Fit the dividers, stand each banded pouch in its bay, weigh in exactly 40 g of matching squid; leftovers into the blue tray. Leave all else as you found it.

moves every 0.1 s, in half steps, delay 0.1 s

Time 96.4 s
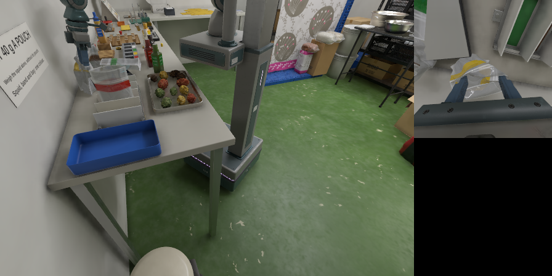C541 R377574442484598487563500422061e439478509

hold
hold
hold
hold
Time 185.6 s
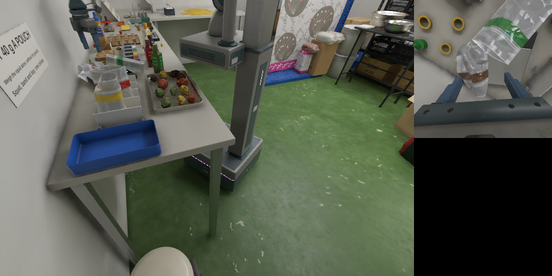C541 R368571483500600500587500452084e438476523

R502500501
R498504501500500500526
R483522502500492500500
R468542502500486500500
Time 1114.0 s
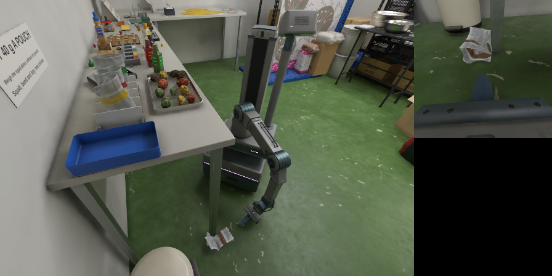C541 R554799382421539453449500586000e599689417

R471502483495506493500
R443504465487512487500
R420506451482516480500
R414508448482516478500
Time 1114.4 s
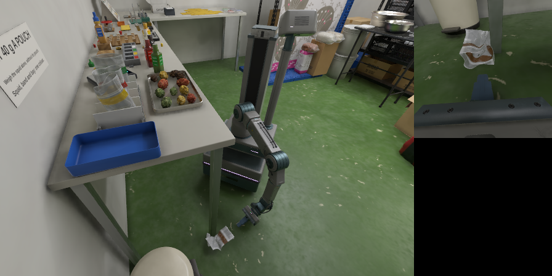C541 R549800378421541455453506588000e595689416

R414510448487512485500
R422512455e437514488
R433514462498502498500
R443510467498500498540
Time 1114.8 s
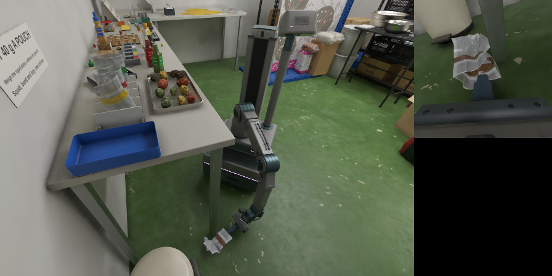C541 R532802368421545458462518591000e582690412

R468504477496502496540
R489494487492504495540
R505488490489506493538
R507488495489506493500
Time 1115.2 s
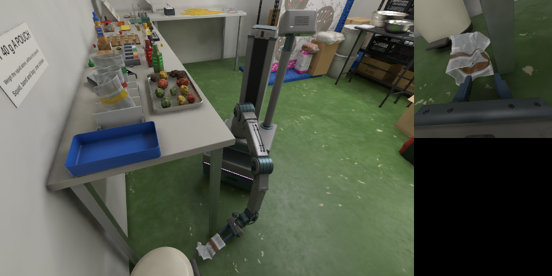C541 R525803363422546458464522591043e576691411

R505488494489506493500
R505490492489506493500
R505488492489508491500
R505490492491508493500
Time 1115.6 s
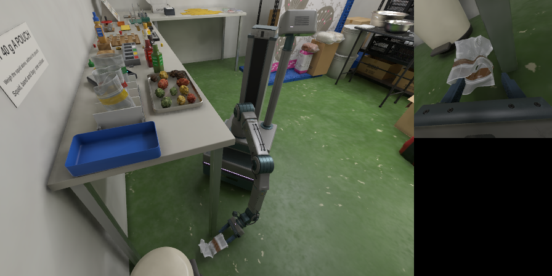C541 R526801362422546458469531590072e576689411

R502492496494504495500
hold
hold
hold
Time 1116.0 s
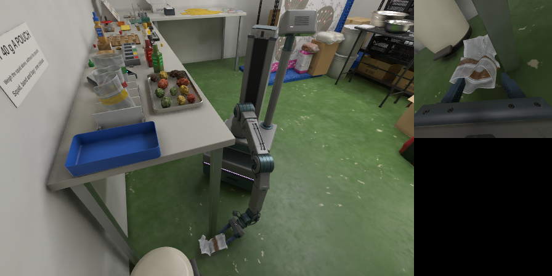C541 R526799361422547458474536590072e575687410

hold
hold
hold
hold
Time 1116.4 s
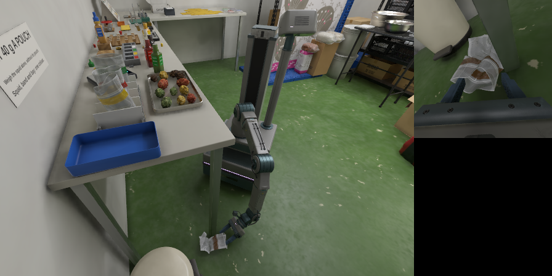C541 R526799361422547458473536590072e575687410

hold
hold
hold
hold
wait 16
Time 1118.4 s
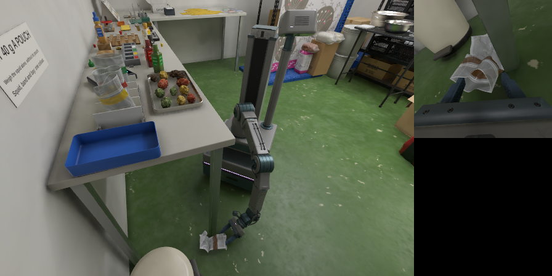C541 R526799361422547458473536590072e575687410

hold
hold
hold
hold
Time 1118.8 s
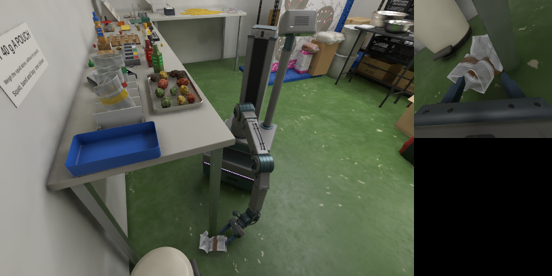C541 R526799361422547458473536590072e575687410

hold
hold
hold
hold
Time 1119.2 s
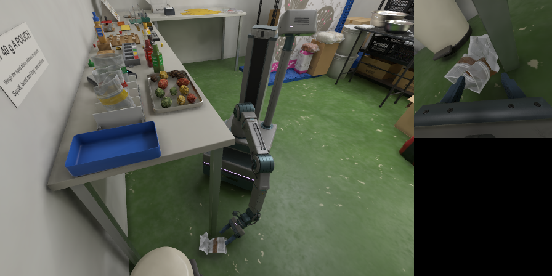C541 R526799361422547458473536590072e575687410

hold
hold
hold
hold
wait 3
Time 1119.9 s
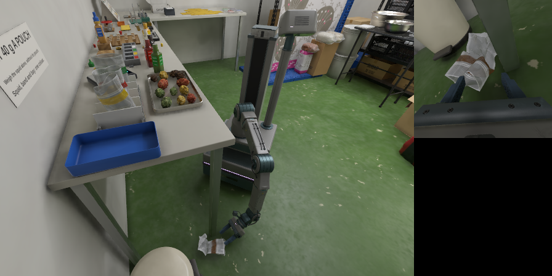C541 R526799361422547458473536590072e575687410

hold
hold
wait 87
R519494510506496505460
R536490519511492511460
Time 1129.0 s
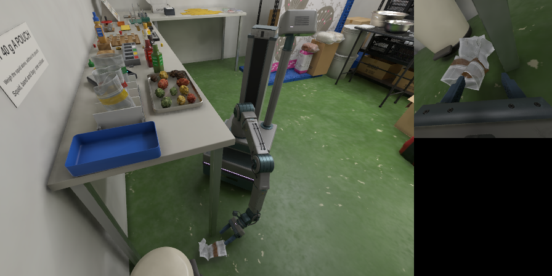C541 R526799361422547458473535590072e575687410

R550486525515490513460
R548486528517490516461
R553488535517490516500
R556494543516490518500
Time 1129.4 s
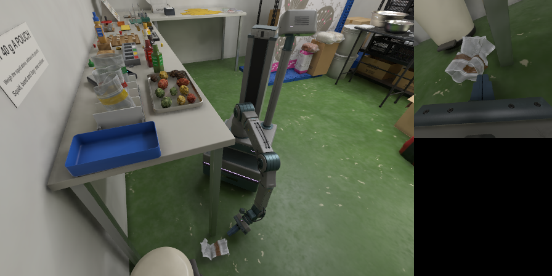C541 R536796367421544457464523590000e583685411

R558496547516490518500
R558496549516490518500
R554496547517492516500
R549498541515492513500e535506513
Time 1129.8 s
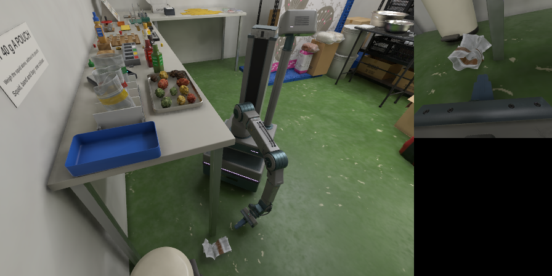C541 R548795376419539456455507589000e593685414

R528500527509496509500e517504508
R511500511e506504503
Re500502500
hold
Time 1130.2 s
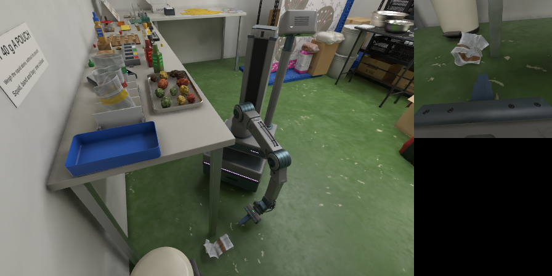C541 R553795381418538456453500588000e598686416

hold
hold
hold
hold
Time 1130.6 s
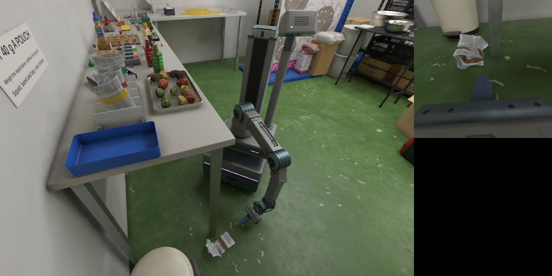C541 R553795381418538456453500588000e598686416

hold
hold
hold
hold
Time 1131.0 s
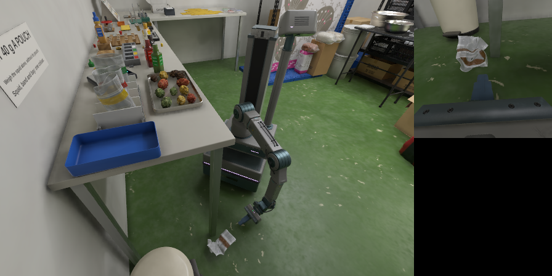C541 R553795381418538456453500588000e598686416

hold
hold
hold
hold
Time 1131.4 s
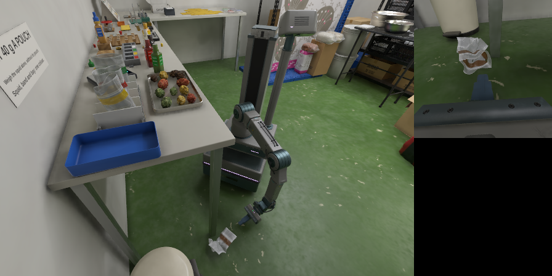C541 R553795381418538456453500588000e598686416

hold
hold
hold
hold
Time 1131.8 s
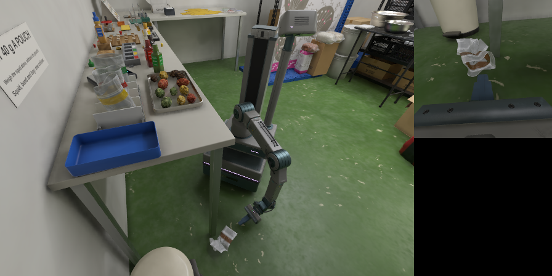C541 R553795381418538456453500588000e598686416

hold
hold
hold
hold
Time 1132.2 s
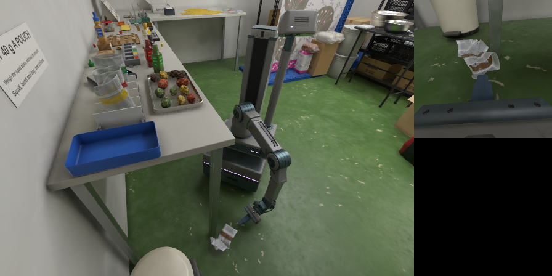C541 R553795381418538456453500588000e598686416

hold
hold
hold
hold
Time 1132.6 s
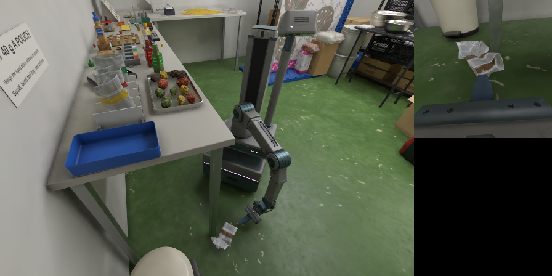C541 R553795381418538456453500588000e598686416

hold
hold
hold
hold
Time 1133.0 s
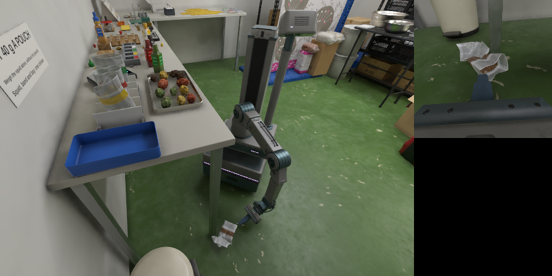C541 R553795381418538456453500588000e598686416

hold
hold
hold
hold
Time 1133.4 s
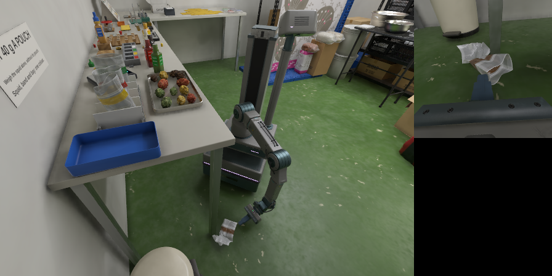C541 R553795381418538456453500588000e598686416

hold
hold
hold
hold
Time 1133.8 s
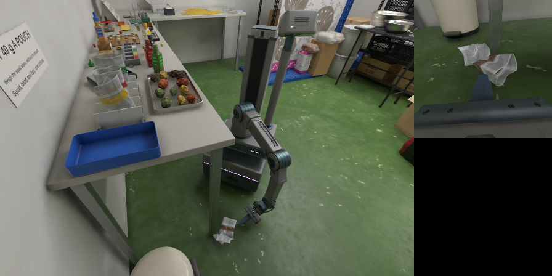C541 R553795381418538456453500588000e598686416

hold
hold
hold
hold
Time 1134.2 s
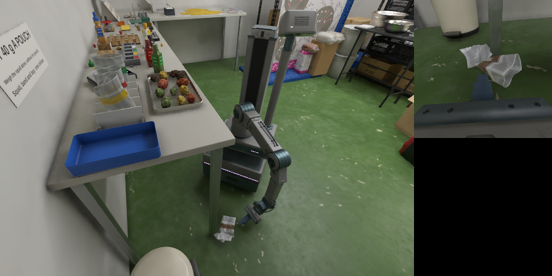C541 R553795381418538456453500588000e598686416

hold
hold
hold
hold
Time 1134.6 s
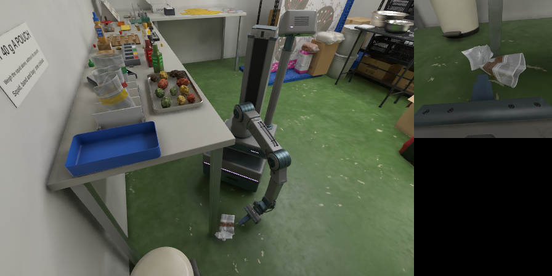C541 R553795381418538456453500588000e598686416

hold
hold
hold
hold
